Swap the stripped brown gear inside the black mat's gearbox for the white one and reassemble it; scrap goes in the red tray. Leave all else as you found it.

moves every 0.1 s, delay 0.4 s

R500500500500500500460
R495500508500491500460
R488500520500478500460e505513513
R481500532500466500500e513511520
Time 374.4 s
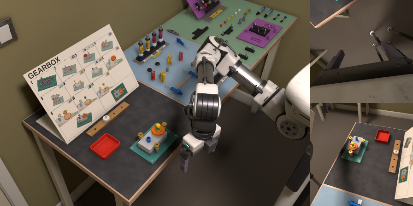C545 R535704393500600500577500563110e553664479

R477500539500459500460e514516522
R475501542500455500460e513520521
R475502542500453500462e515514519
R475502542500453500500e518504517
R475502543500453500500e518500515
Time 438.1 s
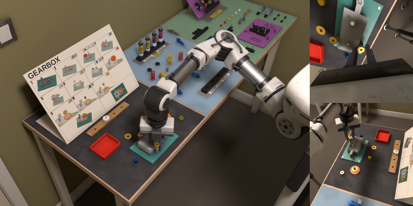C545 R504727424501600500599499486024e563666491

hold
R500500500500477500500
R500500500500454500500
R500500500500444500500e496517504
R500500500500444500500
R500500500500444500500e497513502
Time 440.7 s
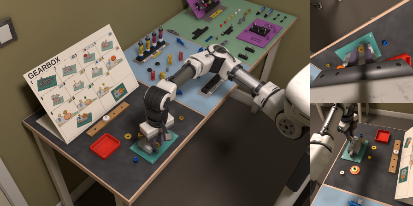C545 R503727424500600500426500433017e559682493

R501501500500448500510e499508501
R501501500500465500507
R500501500500488500500
R500501500500519500500e501496500
R500501500500544500500
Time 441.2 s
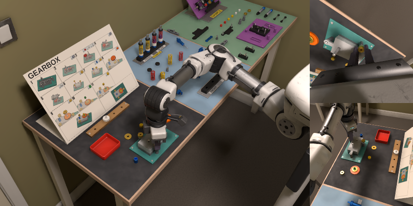C545 R503727424500600500521500402017e559682493

R500499500500555500500e503488500
R500499500500556500500
R500499500500556500500e503489500
R500500500500557500500
R500500500500557500500e504487500
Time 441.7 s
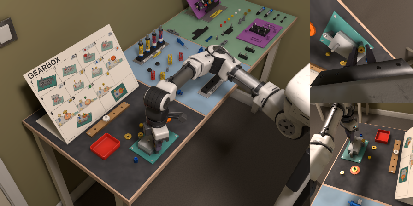C545 R503727424500600500521500402024e559682493

R500500500500556500500
R500500500500556500500e503486498
R500500500500556500500
R500500500501556500500e504484498
R500500500500556500500
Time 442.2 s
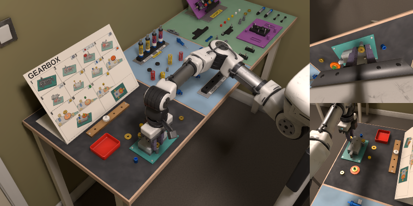C545 R503727424501600500425500433024e560676493

R500499500500556500500e504483496
R500500500500557500500e501496499
R500500500500557500500
R500501500500556500500
R500500500500556500500e500502501
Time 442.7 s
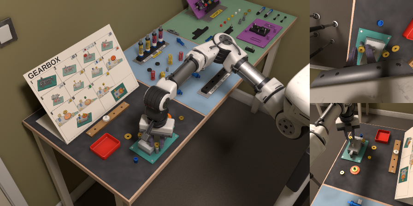C545 R503727424501600500405500531024e562669492

R500499500500556500500
R500500500500556500500e500502501
R500500500500556500500e500501500
R500500500500557500500
R500500500500557500500e499502500
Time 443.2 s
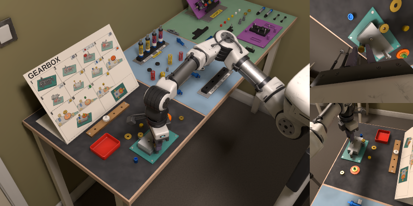C545 R504727424501600500479500598024e563667491

R500500500501556500500
R500501500500556500500e500498499
R500500500500556500500e500503501
R500500500500553500485
R500500500500535500500
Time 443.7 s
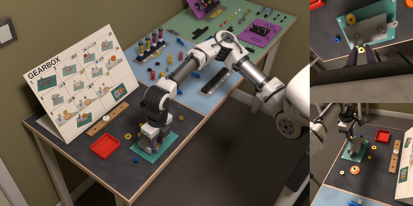C545 R503727424501600500574500567024e563667492

R500499500500515500500
hold
R500500500
hold
hold
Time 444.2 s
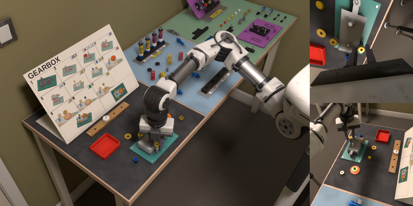C545 R503727424501600500598499482024e563666491

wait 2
R500500500500477500500
R500500500500454500500e497513503
R500500500500444500500
R500500500500444500500e497516504
R500500500500444500500
R500500500500444500500e497513502
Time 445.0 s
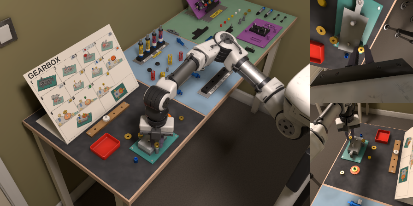C545 R503727424501600500600499502017e563667492

R500500500500444500500
R500500500500443500500e498510501
R500500500499443499500
R500500500499444499500e498511501
R500500500500444500500
